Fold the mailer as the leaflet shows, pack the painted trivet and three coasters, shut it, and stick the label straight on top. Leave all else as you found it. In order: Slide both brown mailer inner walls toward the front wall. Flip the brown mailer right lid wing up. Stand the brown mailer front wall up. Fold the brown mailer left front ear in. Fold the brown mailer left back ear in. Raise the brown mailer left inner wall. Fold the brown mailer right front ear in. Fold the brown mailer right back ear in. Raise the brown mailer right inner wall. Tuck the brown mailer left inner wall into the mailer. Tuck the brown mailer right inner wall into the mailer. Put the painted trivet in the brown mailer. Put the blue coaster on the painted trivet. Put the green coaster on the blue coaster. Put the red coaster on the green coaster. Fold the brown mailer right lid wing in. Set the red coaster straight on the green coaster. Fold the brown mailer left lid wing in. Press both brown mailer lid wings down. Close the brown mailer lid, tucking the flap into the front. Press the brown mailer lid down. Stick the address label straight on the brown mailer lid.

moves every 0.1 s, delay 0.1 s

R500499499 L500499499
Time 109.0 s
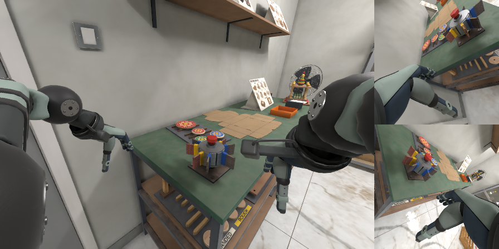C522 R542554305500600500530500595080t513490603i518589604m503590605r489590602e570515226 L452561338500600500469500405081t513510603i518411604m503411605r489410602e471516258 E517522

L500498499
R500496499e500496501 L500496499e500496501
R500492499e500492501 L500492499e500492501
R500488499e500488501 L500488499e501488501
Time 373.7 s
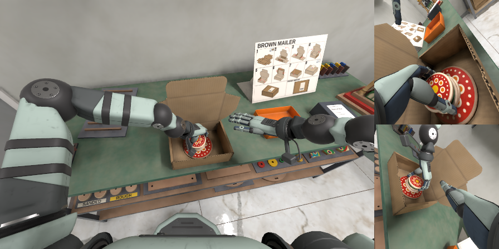C552 R553608320487598513431482570024t547587562i522620582m503628586r485622582e624568249 L511633331502600502422502437071t513508604i518423605m503425605r490425602e430553305 E500552

Lt500491502i499508501m500501500r500502500
Lt500497501i500503500r500501500
Lt500500499i501500500m500499500r500499499
Li500499500
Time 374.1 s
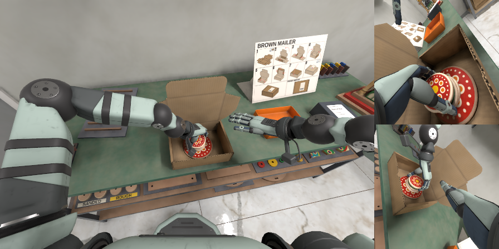C552 R553608320487598513431482570024t547587562i522620582m503628586r485622582e624568249 L511633331502600502422502437073t513509604i518422605m503425606r489426602e430553305 E500552

Lt500500499i500499500m500498500r500498500
Lt500501499i500499500m500498500r500498500
Lt500504498i500496500m500495500r500496500
Lt500509497i500491500m500490500r500491500
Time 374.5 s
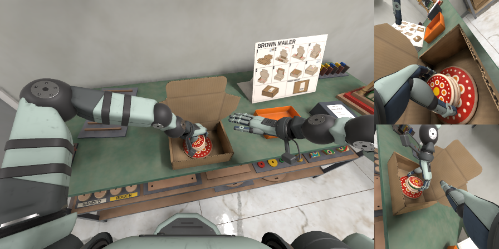C552 R553608320487598513431482570024t547587562i522620582m503628586r485622582e624568249 L511633331502600502422502437074t513509603i518421605m503423606r489424602e430553305 E500552

Lt498510496i500487498m500486499r500486500
Li500490497m500487498r500486498
Lt500504498
Lt501500500
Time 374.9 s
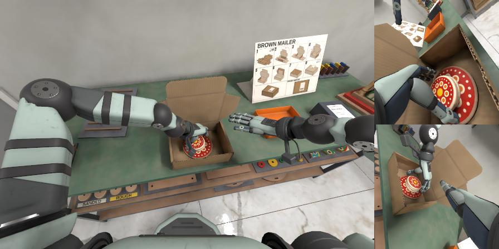C552 R553608320487598513431482570024t547587562i522620582m503628586r485622582e624568249 L511633331502600502422502437081t512519599i518409603m503409604r489409601e430553305 E500552

hold
Lt500498501
Lt500498501
Lt500497501
L499499499t500497502
hold
L499498499t500498501
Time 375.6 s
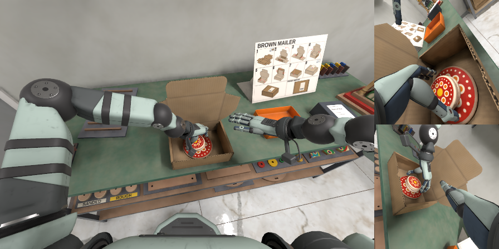C552 R553608320487598513431482570024t547587562i522620582m503628586r485622582e624568249 L511633331502600502422502437081t513516601i518410604m503407604r489407600e430553305 E500552

L499494499
L499489499
L499485499
L499485499
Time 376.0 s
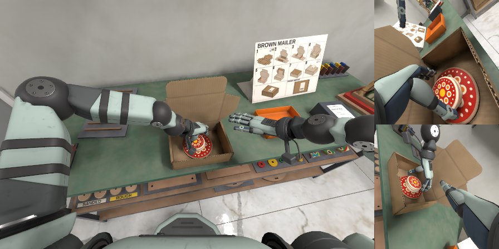C552 R553608320487598513431482570024t547587562i522620582m503628586r485622582e624568249 L511630331502600502422503437081t513514601i518410604m503407604r489407600e430551304 E500552

L499490499
hold
hold
hold
hold
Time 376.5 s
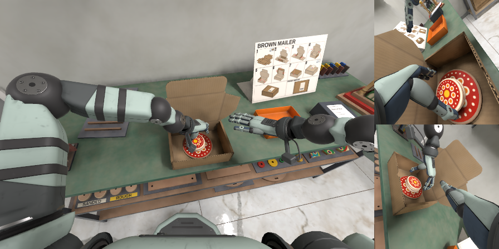C552 R553608320487598513431482570024t547587562i522620582m503628586r485622582e624568249 L511627331502600502422502437081t513514601i518410604m503407604r489407600e429548303 E500552

R499495499e500495501 L500495499e499500502
R499487499e500487501 L500488499e499492502
R499479499e500480501 L499480499e500482501
R499474498e500476501 L498474499e500476499
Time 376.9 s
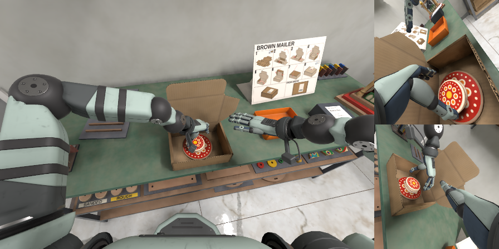C552 R553608320487598513431482570024t547587562i522620582m503628586r485622582e624569249 L511627331502600502422502437081t513514601i518410604m503407604r489407600e429551303 E500552

R499472498e499476501 L499471499e500475499
R499474499e499477502 L499474499e500477499
R499479499e500479502 L499479499e501480500
R499480499e500479501 L499481499e501481501
